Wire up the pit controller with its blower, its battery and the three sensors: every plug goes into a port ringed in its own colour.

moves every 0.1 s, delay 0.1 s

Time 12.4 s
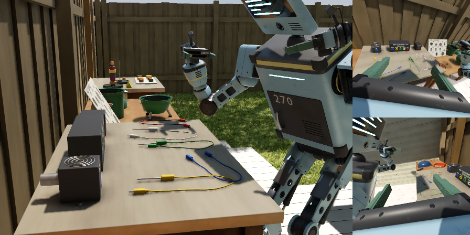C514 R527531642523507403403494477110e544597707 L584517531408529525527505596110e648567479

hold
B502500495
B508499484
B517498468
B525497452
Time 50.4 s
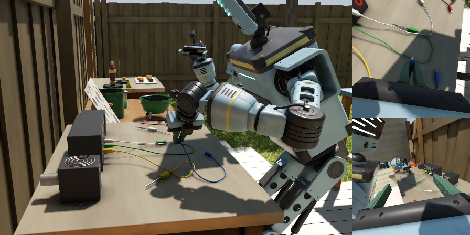C514 R516531679481507402402494519110e559597730 L497590535477578558593500537012e578560469

L478500492500481500500
L478500492500481500500
L478500492500481501500
L478499492500481501500
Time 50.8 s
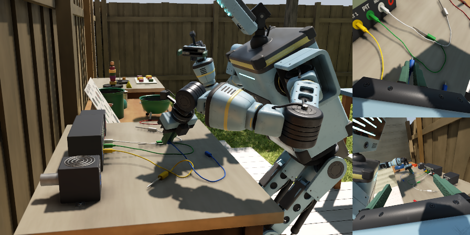C514 R516531679481507402402494519110e559597730 L488590532462578550579499561012e576560469

L479499492500482500500
L479499491499482500500
L479500491499481500500
L479499491500481500500
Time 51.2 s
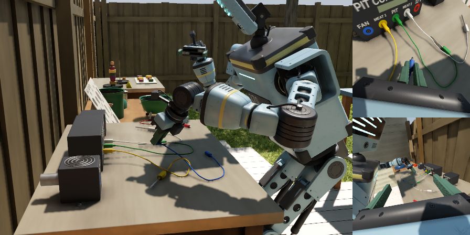C514 R516531679481507402402494519110e559597730 L480590528451578539562500578012e574560470

L479499491500481500500
L480499491500481501500
L480500491499481501500
L480500491500481500500
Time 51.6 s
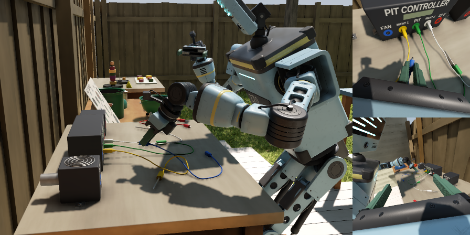C514 R516531679481507402402494519110e559597730 L471590524442578524538500593012e569561473

L480499491500481500500e483498509
L480499491500481500500
L481499490499481500500
L481500490499482500500
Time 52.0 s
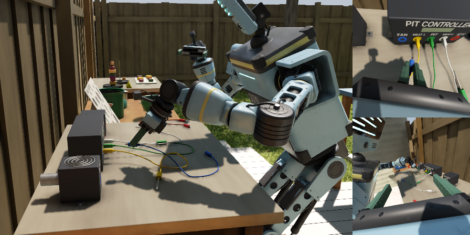C514 R516531679481507402402494519110e559597730 L461590520438578505507500600012e560561478

L480501490500482500500
L479510491500486500500
L479518491500490500500
L484518493
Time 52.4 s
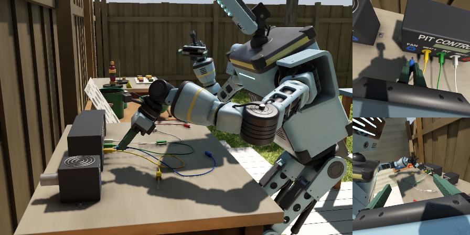C514 R516531679481507402402494519110e559597730 L452593516439579492486500599012e552563484

L491513497500498501500
L496506499
L499502500
hold
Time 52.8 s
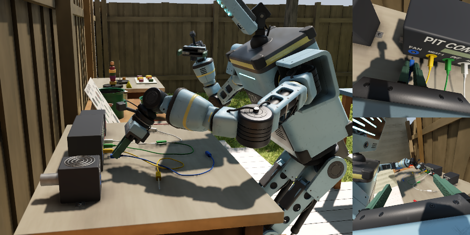C514 R516531679481507402402494519110e559597730 L449597515438578490484500599012e551565485

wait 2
L497499499
L493499499
L492499499
L494500499
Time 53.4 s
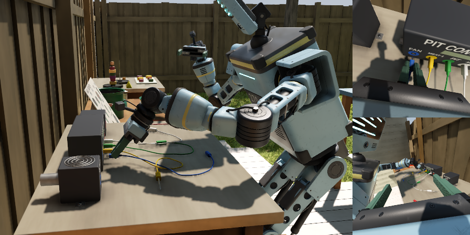C514 R516531679481507402402494519110e559597730 L448597515438578490484499599012e550565486

L495500499
L495500499
L494500499
L493500499
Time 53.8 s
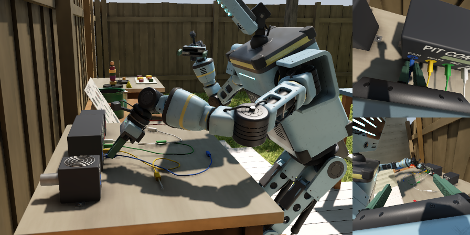C514 R516531679481507402402494519110e559597730 L446597514439578491484499599012e548564488

L494500499
L495500499
hold
hold
L493500498
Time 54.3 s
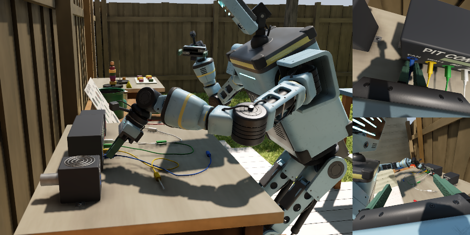C514 R516531679481507402402494519110e559597730 L445597514439579491484499599012e548564488

L491500498
L490500498
L489500498
L490500498
